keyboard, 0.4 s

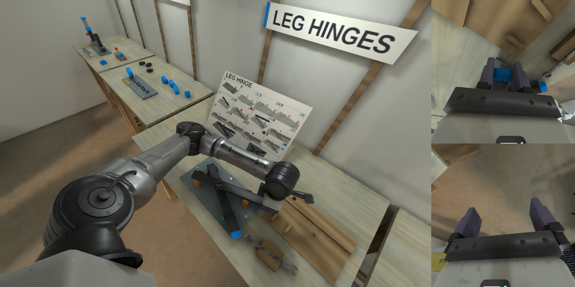R 263 388 -359, 0 100 0, 37 0 -93, 94. L 185 597 240, 0 100 0, -41 0 -91, 33. Base. Head 68 49. Camera 646, 0 75 66, 100 0 0

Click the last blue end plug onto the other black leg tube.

L> z13
